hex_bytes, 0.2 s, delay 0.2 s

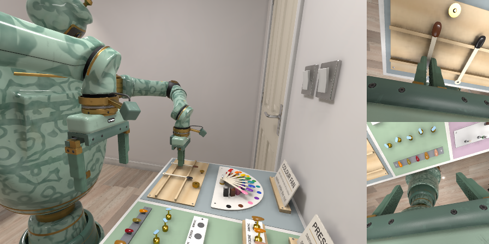R -157 186 353, 0 100 0, -34 0 -94, 110. L -3 341 719, 0 100 0, -28 0 -96, 7. Base. Camera 366, 0 23 97, 100 -2 0

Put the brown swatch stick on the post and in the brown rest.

8008008008008008000009888A178E8017FF9CDF19800800800
